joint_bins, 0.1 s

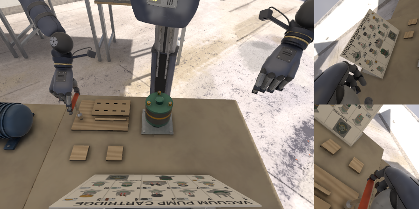R joints 86 63 -121 116 32 -40 71, 489 -253 966, -1 0 -100, 97 25 -1, 60, tips 15 -5 125, 15 96 125, 6 45 63, -10 42 57, -22 42 51. L joints 39 102 -44 125 93 -43 3, 418 370 1150, 1 -1 -100, -91 42 -1, 15, tips 17 -26 106, 17 -68 108, 7 -44 74, -10 -40 66, -21 -39 59. Torso joints 839. Base. Camera 865 143 1490, -65 -11 -75, -23 97 6

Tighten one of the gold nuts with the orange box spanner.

129 128 128 128 129 128 127 119 128 128 128 128 128 128 128 128 128 128 128 128 128 128 128 128 128 128 128 128 128 128 40 128 128 128 128 128 128 128 128 128 128 128 128 128 128 128 128 128 128 128
